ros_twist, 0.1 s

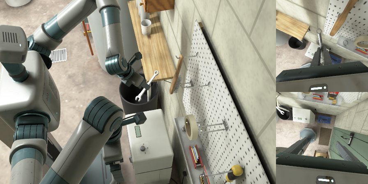R 398 -422 531, 0 0 -100, 0 -100 0, 128. L 558 -14 297, 46 14 -88, 53 -84 14, 13. Camera 453 -726 1308, 5 56 -83, 98 -17 -5

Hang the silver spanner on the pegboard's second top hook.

right_twist: {linear: {x: 0.000, y: 0.000, z: 0.000}, angular: {x: 0.00, y: 0.00, z: 0.00}}
right_gripper: {position: 0.128}
left_twist: {linear: {x: -0.006, y: -0.181, z: 0.155}, angular: {x: 0.23, y: -0.23, z: -0.57}}
left_gripper: {position: 0.000}
